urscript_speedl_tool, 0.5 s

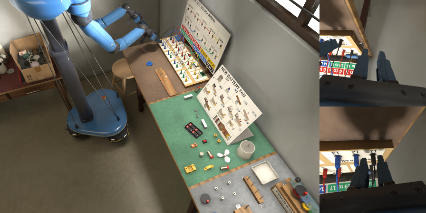R -10 1273 1665, 52 76 39, -60 0 80, 21. L -115 1219 1787, 64 77 7, -10 0 99, 21. Base. Camera 1339, 0 80 61, 100 0 0

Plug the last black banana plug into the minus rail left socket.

speedl(in_tool([0.085, -0.013, -0.199, -0.07, 0.00, -0.07]), a=5) # right
rq_move(66) # right
speedl(in_tool([0.075, 0.014, -0.094, 0.06, -0.01, 0.06]), a=5) # left
rq_move(89) # left
set_base([0.000, 0.000, 0.000])
